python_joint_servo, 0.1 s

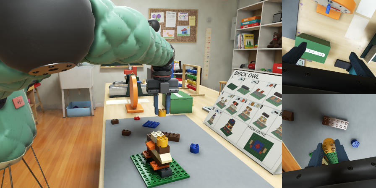R joints 121 52 -114 114 -73 83 -24, 696 -250 138, 1 0 -100, 99 -15 1, 30. L joints 117 43 -99 89 -71 100 -134, 823 252 294, 0 0 -100, 0 100 0, 110. Torso joints 456. Camera 445 -894 358, 25 94 -22, 97 -26 -1
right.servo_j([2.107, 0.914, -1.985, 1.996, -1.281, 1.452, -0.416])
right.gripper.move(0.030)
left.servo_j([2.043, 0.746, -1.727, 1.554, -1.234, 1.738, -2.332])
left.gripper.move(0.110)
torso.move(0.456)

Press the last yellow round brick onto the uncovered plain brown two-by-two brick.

right.servo_j([2.154, 1.045, -1.985, 2.060, -1.281, 1.524, -0.589])
right.gripper.move(0.020)
left.servo_j([2.044, 0.744, -1.727, 1.551, -1.234, 1.740, -2.333])
torso.move(0.455)
